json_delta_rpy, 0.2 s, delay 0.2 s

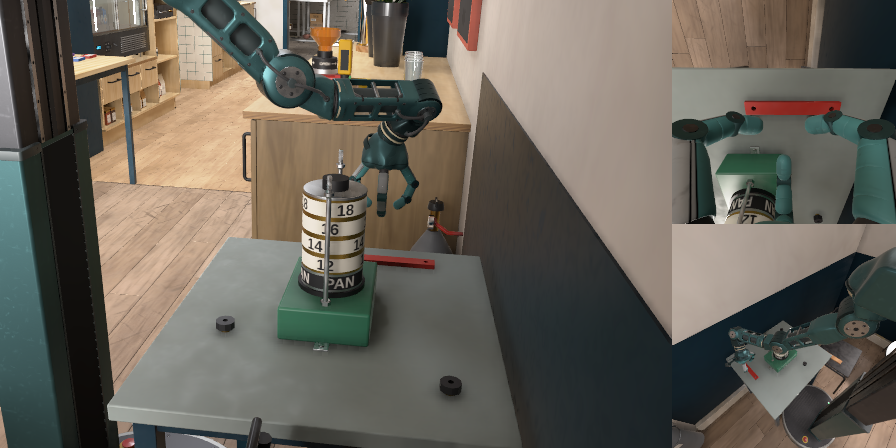R 486 224 115, 0 0 -100, 85 -53 0, 53, tips 0 -35 140, 30 17 140, -30 17 140. Base. Camera 471 -1029 561, -6 93 -36, 100 8 4

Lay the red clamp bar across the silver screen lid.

{"arm": {"position": {"x": -0.1, "y": 0.0, "z": -18.5}}}
